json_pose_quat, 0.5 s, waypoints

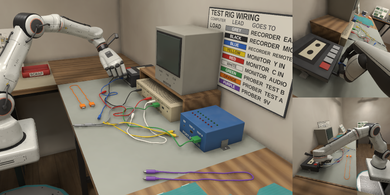R 692 214 35, 35 3 -94, 3 -100 -2, 0, tips 23 54 155, 26 81 158, 9 64 89, -14 62 80, -31 60 72. Base. Camera 223 -1093 519, 39 83 -40, 90 -43 0
{"arm": {"position": [0.692, 0.214, 0.035], "rotation": [0.012, -0.984, -0.013, -0.177], "gripper": 0.000, "thumb": [0.023, 0.054, 0.155], "index": [0.026, 0.081, 0.158], "middle": [0.009, 0.064, 0.089], "ring": [-0.014, 0.062, 0.080], "little": [-0.031, 0.060, 0.072]}, "base": [0.000, 0.000, 0.000]}

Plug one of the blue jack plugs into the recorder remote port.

{"arm": {"position": [0.692, 0.214, 0.033], "rotation": [0.010, -0.984, -0.012, -0.176], "gripper": 0.006, "thumb": [0.023, 0.047, 0.155], "index": [0.025, 0.085, 0.157], "ring": [-0.015, 0.062, 0.079]}}
